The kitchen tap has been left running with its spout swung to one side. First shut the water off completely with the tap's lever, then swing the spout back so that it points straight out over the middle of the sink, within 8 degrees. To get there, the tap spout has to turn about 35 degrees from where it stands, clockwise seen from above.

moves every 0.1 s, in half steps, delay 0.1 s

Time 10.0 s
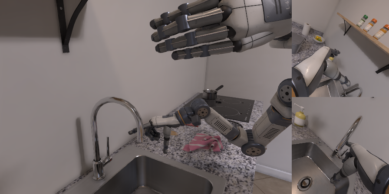C517 R504587401459591494410461517081t515488623i530634608m505534594r491531590l481533583e602591408 L515493327429530564568502574096t515512623i521394624m504394625r487393622l472396602e570516258

R484500450502520499500i502501499
R484498457500516497500i502501499
R486498471499512498500i503500499
R491500484500506500500i503500499
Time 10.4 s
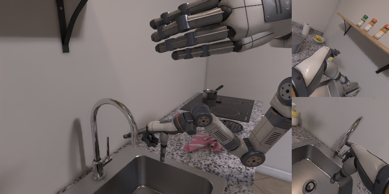C517 R500587390460592500413462531081t515488623i533634606m505534594r491531590l481533583e593594396 L515493327429530564568502574096t515512623i521394624m504394625r487393622l472396602e570516258

Ri502501498
Ri502501498
Ri502501499
Rt500504501i499494505m500505506r499504507l500503506
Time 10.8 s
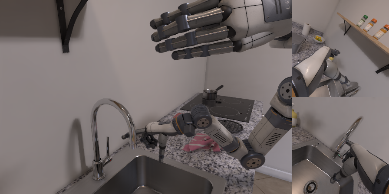C517 R499587390460592500413462532082t515488623i535635605m505534594r491531590l481533583e592594395 L515493327429530564568502574096t515512623i521394624m504394625r487393622l472396602e570516258

R510498510t501500500i487463522m499543530r497547533l493533527
R520494525t500499500i485463521m498572530r496568531l490564521
R533486545i490479510m499561517r498561515l493557509
R548476564i497498501l498535493
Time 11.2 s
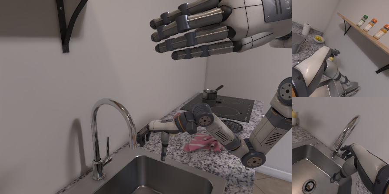C517 R504585395460591500413462531096t515488623i521601626m504598627r487595624l471591608e596594399 L515493327429530564568502573096t515512623i521394624m504394625r487393622l472396602e570516258

R556468571i500505499r501512498l501513494
R555466569
R548470559i501503499
R533480543
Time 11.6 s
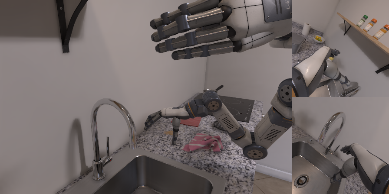C517 R514579408459591500413461531096t515488623i521605624m504606625r488607622l472602603e602592406 L515493327429530564568502573096t515512623i521394624m504394625r487393622l472396602e570516258

R518488524
R507496510
hold
hold
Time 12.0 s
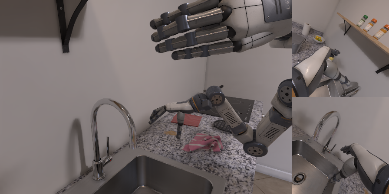C517 R518577413460591500413462531096t515488623i521606624m504606625r488607622l472603603e605591409 L515493327429530564568502574096t515512623i521394624m504394625r487393622l472396602e570516258

hold
hold
hold
hold
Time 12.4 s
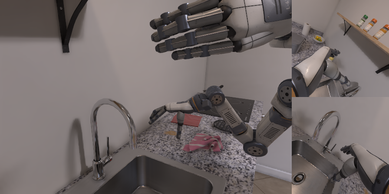C517 R518577413460591500413462531096t515488623i521606624m504606625r488607622l472603603e605591409 L515493327429530564568502574096t515512623i521394624m504394625r487393622l472396602e570516258

hold
hold
hold
hold
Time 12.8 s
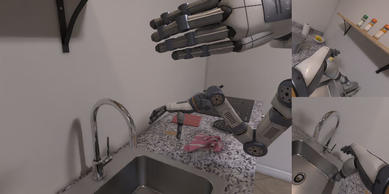C517 R518577413460591500413462531096t515488623i521606624m504606625r488607622l472603603e605591409 L515493327429530564568502574096t515512623i521394624m504394625r487393622l472396602e570516258

hold
hold
hold
hold
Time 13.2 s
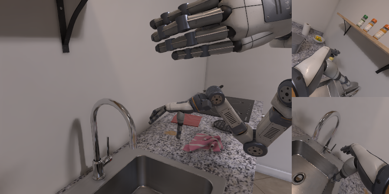C517 R518577413460591500413462531096t515488623i521606624m504606625r488607622l472603603e605591409 L515493327429530564568502574096t515512623i521394624m504394625r487393622l472396602e570516258

hold
hold
hold
hold
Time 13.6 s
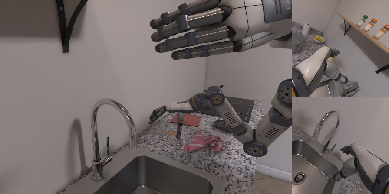C517 R518577413460591500413462531096t515488623i521606624m504606625r488607622l472603603e605591409 L515493327429530564568502574096t515512623i521394624m504394625r487393622l472396602e570516258

hold
hold
hold
hold
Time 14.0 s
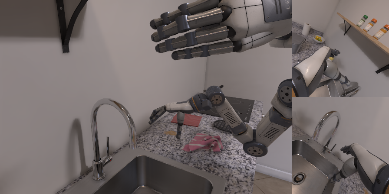C517 R518577413460591500413462531096t515488623i521606624m504606625r488607622l472603603e605591409 L515493327429530564568502574096t515512623i521394624m504394625r487393622l472396602e570516258

hold
hold
hold
hold
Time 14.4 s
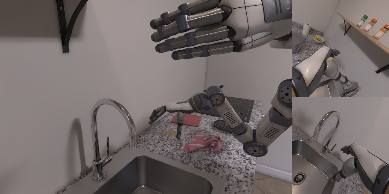C517 R518577413460591500413462531096t515488623i521606624m504606625r488607622l472603603e605591409 L515493327429530564568502574096t515512623i521394624m504394625r487393622l472396602e570516258

hold
hold
hold
hold
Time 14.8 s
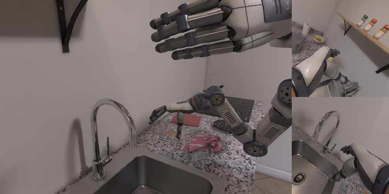C517 R518577413460591500413462531096t515488623i521606624m504606625r488607622l472603603e605591409 L515493327429530564568502574096t515512623i521394624m504394625r487393622l472396602e570516258

hold
hold
hold
hold
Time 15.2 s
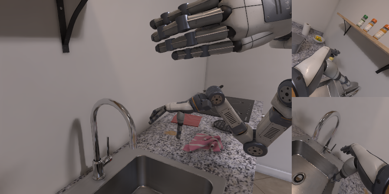C517 R518577413460591500413462531096t515488623i521606624m504606625r488607622l472603603e605591409 L515493327429530564568502574096t515512623i521394624m504394625r487393622l472396602e570516258

hold
hold
hold
hold
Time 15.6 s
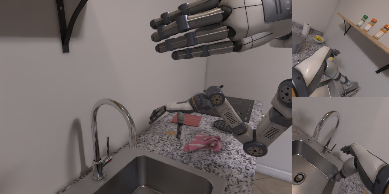C517 R518577413460591500413462531096t515488623i521606624m504606625r488607622l472603603e605591409 L515493327429530564568502574096t515512623i521394624m504394625r487393622l472396602e570516258

hold
hold
hold
hold
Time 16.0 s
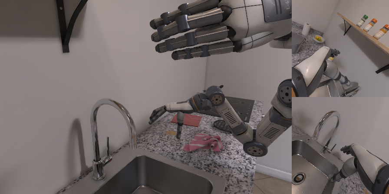C517 R518577413460591500413462531096t515488623i521606624m504606625r488607622l472603603e605591409 L515493327429530564568502574096t515512623i521394624m504394625r487393622l472396602e570516258

hold
hold
hold
hold
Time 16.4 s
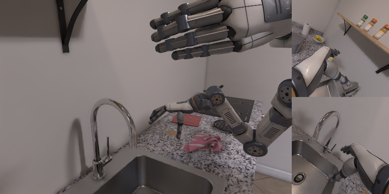C517 R518577413460591500413462531096t515488623i521606624m504606625r488607622l472603603e605591409 L515493327429530564568502574096t515512623i521394624m504394625r487393622l472396602e570516258

hold
hold
hold
hold
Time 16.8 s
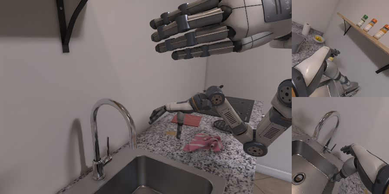C517 R518577413460591500413462531096t515488623i521606624m504606625r488607622l472603603e605591409 L515493327429530564568502574096t515512623i521394624m504394625r487393622l472396602e570516258

hold
hold
hold
hold
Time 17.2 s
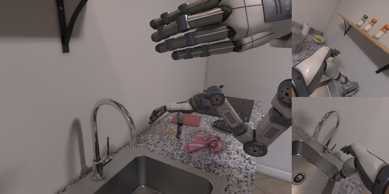C517 R518577413460591500413462531096t515488623i521606624m504606625r488607622l472603603e605591409 L515493327429530564568502574096t515512623i521394624m504394625r487393622l472396602e570516258

hold
hold
hold
hold
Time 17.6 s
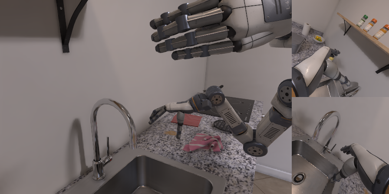C517 R518577413460591500413462531096t515488623i521606624m504606625r488607622l472603603e605591409 L515493327429530564568502574096t515512623i521394624m504394625r487393622l472396602e570516258

done
